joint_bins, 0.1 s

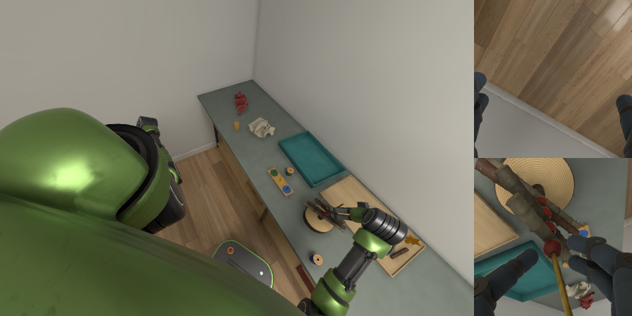R joints 7 -5 128 -5 -85 -128, 489 -220 192, 23 40 -88, -65 74 17, 29, tips 0 -23 145, 12 22 147, -12 22 146. L joints 62 32 62 -38 -112 -71, 283 730 93, 0 0 -100, -100 0 0, 126, tips 0 75 145, 12 -74 147, -12 -74 147. Torso joints 681. Base. Camera 94 40 876, 48 30 -83, 53 -85 0

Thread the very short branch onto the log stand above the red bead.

136 128 129 127 125 127 55 128 129 128 128 126 127 128 128 128 128 128 128 128 128 128 255 128 128 128 128 128 128 128 128 128 128 128 128 128
